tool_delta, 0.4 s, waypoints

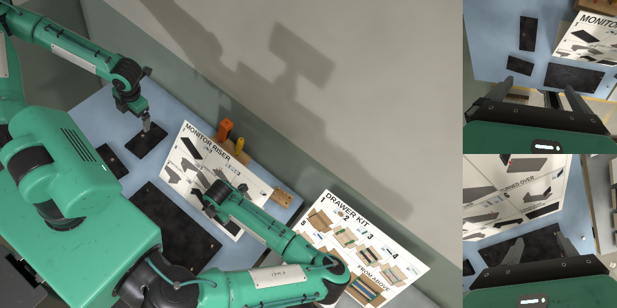R 118 1183 426, 9 99 7, 65 0 -76, 70. L -184 999 677, 0 100 0, 77 0 -64, 110. Base. Camera 1378, 12 86 49, 99 -14 0

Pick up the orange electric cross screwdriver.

R580430398500496495500 L500500500 B500500500
